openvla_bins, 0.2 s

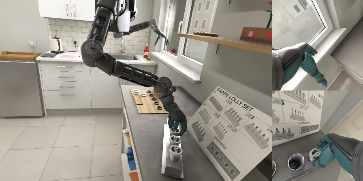R 187 186 789, -5 91 40, 58 35 -73, 42, tips 14 17 124, 24 74 125, 6 74 125, -11 43 56. L 247 -447 1624, -8 93 37, -98 -13 12, 96, tips 15 12 123, 21 -106 124, 4 -106 125, -13 -107 122. Base. Camera 553, 8 -92 -37

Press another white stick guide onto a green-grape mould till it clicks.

127 132 130 128 128 128 73 128 128 128 128 128 128 128 128 128 128 128 128 128 128 128 128 128 128 255 128 128 128 128 128 128 128 128 128 128 128 128 128 128 128
